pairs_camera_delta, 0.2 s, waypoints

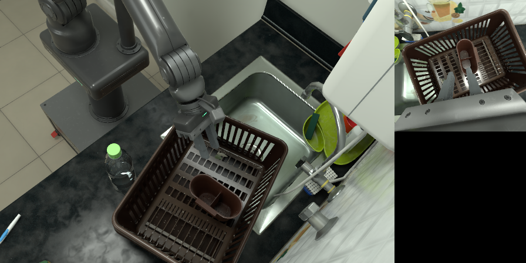R 29 41 867, 29 78 55, -61 59 -52, 30. Camera 1852, 6 -46 -89

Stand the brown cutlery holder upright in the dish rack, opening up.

done
